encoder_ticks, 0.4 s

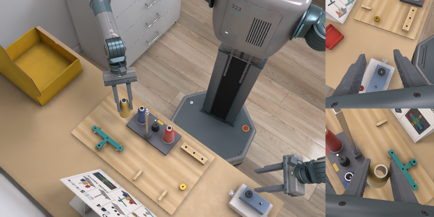R joints 9 72 -29 131 -122 54 8, 481 -322 211, 42 36 -83, 65 -76 1, 40. L joints 74 72 -92 119 -86 45 -30, 520 276 260, 20 -54 -82, -94 -35 0, 58. Torso joints 883. Camera 969 92 1403, -42 -20 -89, -48 88 2
2149,2868,1713,3537,665,2661,2143,40,2893,2872,998,3404,1075,2564,1707,58,883

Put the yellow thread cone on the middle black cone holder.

2247,2743,1635,3608,670,2796,2056,34,2893,2872,998,3403,1075,2564,1706,58,883
